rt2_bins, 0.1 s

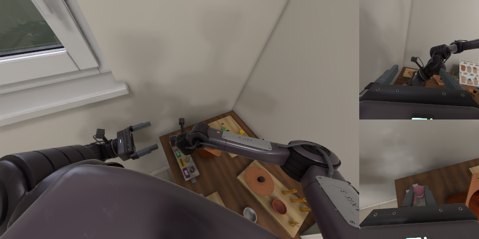R 422 169 109, 51 37 -78, 59 -81 0, 24. L 291 231 285, 73 -69 4, -69 -72 11, 110. Base. Camera 121 32 697, 55 24 -80, 41 -91 0

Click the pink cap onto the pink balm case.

0 128 128 122 128 128 128 221 128 128 128 128 128 128 0 128 128 128
